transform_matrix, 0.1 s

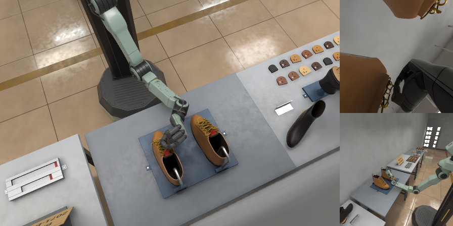R 801 123 217, 53 -84 14, 53 46 72, 0, tips 22 48 129, 25 63 131, 8 54 76, -13 51 68. Camera 1082 100 1236, -38 8 -92, 23 97 -2
matrix: 0.665 0.527 0.530 0.801 0.303 0.458 -0.836 0.123 -0.683 0.716 0.145 0.217; gripper: 0.000; thumb: 0.022 0.048 0.129; index: 0.025 0.063 0.131; middle: 0.008 0.054 0.076; ring: -0.013 0.051 0.068

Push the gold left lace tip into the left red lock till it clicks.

matrix: 0.665 0.526 0.530 0.801 0.303 0.459 -0.836 0.124 -0.682 0.716 0.146 0.217; thumb: 0.025 0.064 0.120; index: 0.028 0.048 0.121
